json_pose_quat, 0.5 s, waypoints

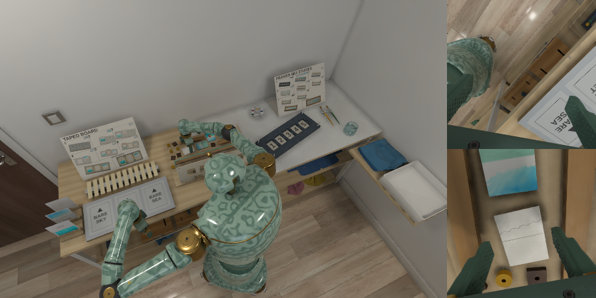R 626 -216 50, -1 0 -100, -94 35 1, 70. L 347 325 215, 1 1 -100, 100 2 1, 110. Base. Camera -202 337 1382, 39 -42 -82, -74 -67 -1
{"right": {"position": [0.626, -0.216, 0.050], "rotation": [0.003, 0.572, -0.820, -0.003], "gripper": 0.070}, "left": {"position": [0.347, 0.325, 0.215], "rotation": [0.001, 0.701, 0.713, 0.005], "gripper": 0.110}, "base": [0.000, 0.000, 0.000]}

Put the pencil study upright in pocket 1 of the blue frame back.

{"right": {"position": [0.629, -0.208, 0.021], "rotation": [0.001, 0.572, -0.820, -0.002]}}
